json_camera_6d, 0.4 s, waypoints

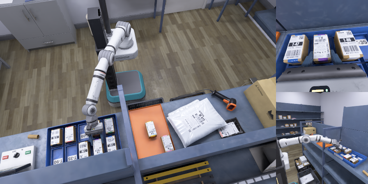R -262 326 1042, 17 96 23, -98 19 -9, 57. Base. Camera 1112, -1 -48 -88
{"arm": {"position": [-0.262, 0.326, 1.042], "rotation": [0.133, 0.208, -0.969, -0.977, 0.191, -0.093], "gripper": 0.057}, "base": [0.000, 0.000, 0.000]}

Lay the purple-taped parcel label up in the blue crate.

{"arm": {"position": [-0.262, 0.326, 1.042], "rotation": [0.129, 0.204, -0.970, -0.977, 0.194, -0.089], "gripper": 0.068}, "base": [0.001, 0.000, 0.000]}
